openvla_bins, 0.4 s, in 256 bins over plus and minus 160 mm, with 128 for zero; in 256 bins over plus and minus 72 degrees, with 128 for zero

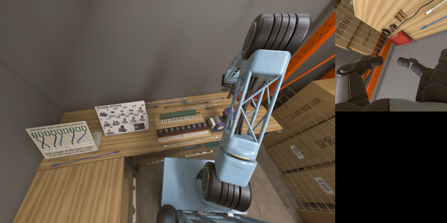R 612 -178 964, 70 13 70, -60 -42 68, 35, tips 0 -32 158, 30 125 157, 0 26 160, -30 125 157. Base. Head 3 53. Camera 1004, 0 -60 -80

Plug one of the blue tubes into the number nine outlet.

137 117 159 131 107 144 53 128 135 125 128 128 129 128 129 129 128 128 128 128 128 128 128 128
